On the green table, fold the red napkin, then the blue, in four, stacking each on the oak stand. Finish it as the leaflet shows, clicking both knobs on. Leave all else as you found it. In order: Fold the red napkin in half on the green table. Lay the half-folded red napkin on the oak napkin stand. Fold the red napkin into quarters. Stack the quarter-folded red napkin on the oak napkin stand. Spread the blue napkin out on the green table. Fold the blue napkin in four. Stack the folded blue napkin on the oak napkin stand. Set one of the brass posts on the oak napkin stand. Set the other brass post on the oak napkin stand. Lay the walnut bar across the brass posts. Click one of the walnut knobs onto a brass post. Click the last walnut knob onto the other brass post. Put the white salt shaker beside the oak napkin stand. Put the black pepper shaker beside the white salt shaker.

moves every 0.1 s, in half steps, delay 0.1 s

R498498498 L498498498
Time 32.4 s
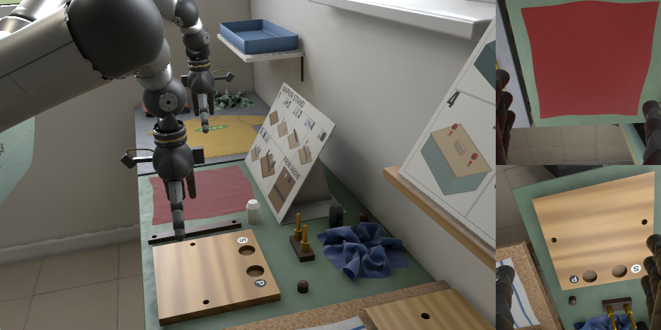C526 R459616439500600500489501599126t500425645i523574647m500574647r477574647e462518371 L461611561499600500511500401126t500576645i523426647m500426647r477426647e394499554

B499503500
B498510500
B496520499
B495530499
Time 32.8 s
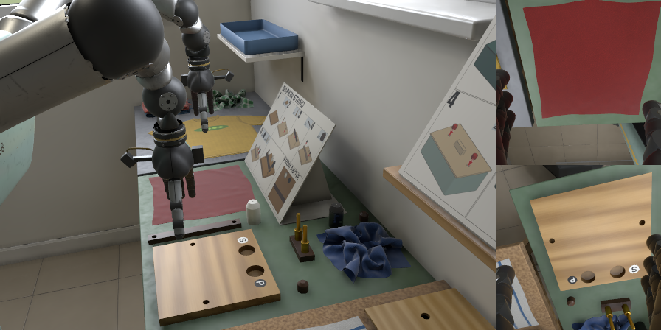C526 R459616441500600500489500599126t500425645i523574647m500574647r477574647e461518373 L460610563499600501511501401126t500576645i523426647m500426647r477426647e394499556

B493539498
B491546498
B490553498
B490558498
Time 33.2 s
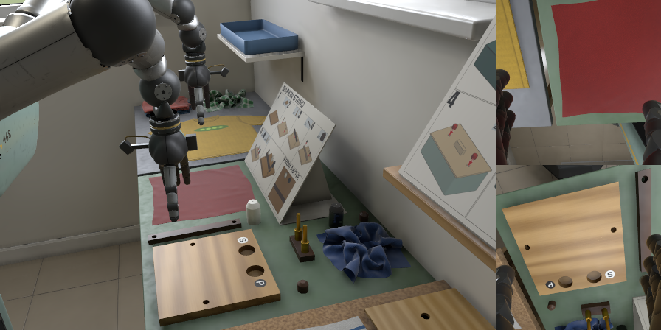C526 R453616458500600500490500599126t500425645i523574647m500574647r477574647e456518387 L455611580499600500510500401126t500576645i523426647m500426647r477426647e390499571

B489560498
B489560498
B489560498
B489558498
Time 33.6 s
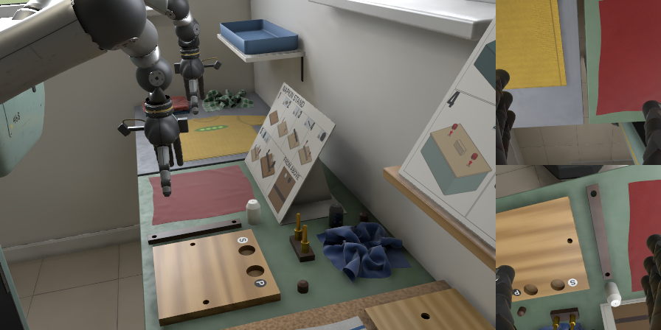C526 R446616484500600499490501600126t500425645i523574647m500574647r477574647e449518412 L449611606499600500509500400126t500576645i523426647m500426647r477426647e383499596

B490553498
B491547498
B493542498
R499500494 L499496494 B494533499
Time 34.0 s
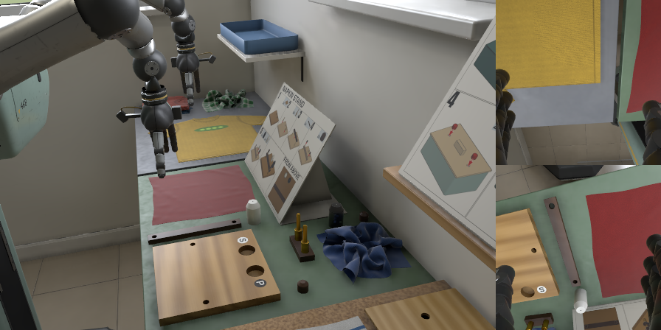C526 R439616505500600499491501600126t500425645i523574647m500574647r477574647e442518434 L443611627499600500509500400126t500576645i523426647m500426647r477426647e377499619

B496524500
B497514500
hold
hold
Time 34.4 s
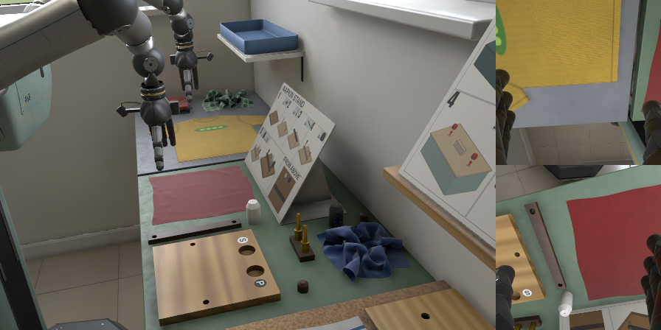C526 R437616514500600499491501600126t500425645i523574647m500574647r477574647e439518445 L441611636499600500509500400126t500576645i523426647m500426647r477426647e375499630

hold
hold
hold
hold
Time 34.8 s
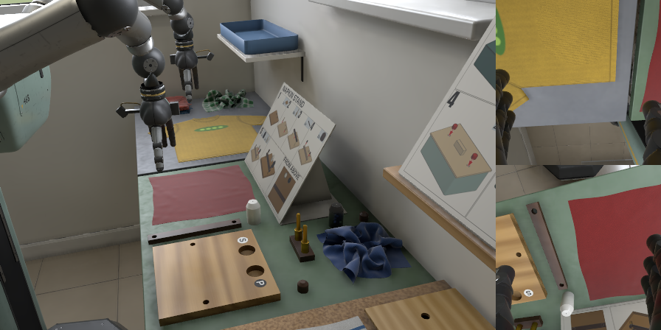C526 R437616513500600500491500600126t500425645i523574647m500574647r477574647e438518445 L441611635499600500509500400126t500576645i523426647m500426647r477426647e375499630

hold
hold
hold
hold
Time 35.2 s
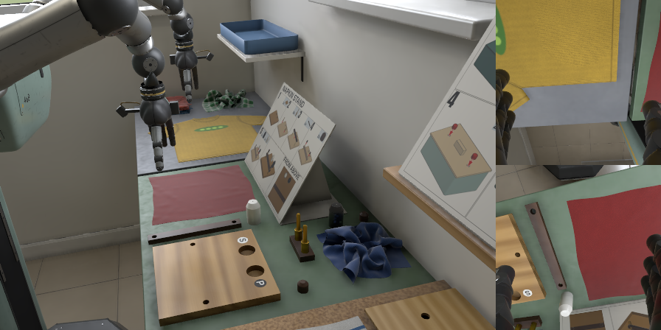C526 R437616514500600499491501600126t500425645i523574647m500574647r477574647e438518445 L441611636499600500509500400126t500576645i523426647m500426647r477426647e375499630

hold
L496498501
L494496503500498498500
L493494507500496498500
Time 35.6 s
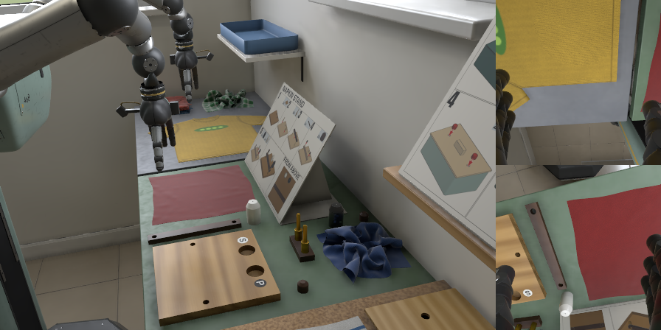C526 R437616514500600499491501600126t500425645i523574647m500574647r477574647e438518445 L441611636499600500509500400126t500576645i523426647m500426647r477426647e375499630

L489494511498492498500
L488492514497490496500
L484492518497490496500
L483492520497488496500
